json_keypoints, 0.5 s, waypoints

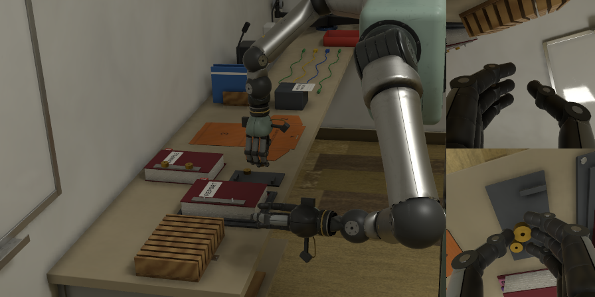R 474 -302 65, 1 0 -100, 17 98 1, 19, tips 0 -17 145, 23 13 145, 0 20 147, -23 13 145. L 357 199 139, 98 -18 -7, 19 91 37, 15, tips 0 18 144, 23 -15 146, 0 -15 146, -23 -15 146. Base. Camera -30 1720 956, 27 -89 -38, -96 -27 -6
{"right": {"points": [473.6, -302.5, 185.5, 471.0, -321.1, 65.3, 477.8, -282.6, 65.6], "thumb": [0.0, -16.8, 144.7], "index": [23.0, 12.6, 145.4], "middle": [0.0, 20.0, 147.2], "ring": [-23.0, 12.6, 145.2]}, "left": {"points": [238.8, 220.8, 146.7, 359.9, 214.8, 145.0, 353.1, 183.0, 132.1], "thumb": [0.0, 17.5, 144.4], "index": [23.0, -15.0, 146.0], "middle": [0.0, -15.2, 146.3], "ring": [-23.0, -15.3, 146.3]}, "base": [0.0, 0.0, 0.000]}

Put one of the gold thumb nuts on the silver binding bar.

{"right": {"points": [485.8, -199.2, 222.3, 484.6, -209.9, 102.2, 487.2, -186.7, 102.4], "thumb": [0.0, -10.2, 142.0], "index": [23.0, 12.5, 145.6], "middle": [0.0, 10.4, 144.2], "ring": [-23.0, 12.7, 145.5]}, "left": {"points": [239.2, 221.4, 146.4, 360.3, 215.4, 144.6, 353.5, 183.7, 131.8], "thumb": [0.0, 17.6, 144.2], "index": [23.0, -15.8, 146.1], "middle": [0.0, -15.1, 146.2], "ring": [-23.0, -15.5, 145.9]}, "base": [-0.1, 0.0, 0.000]}
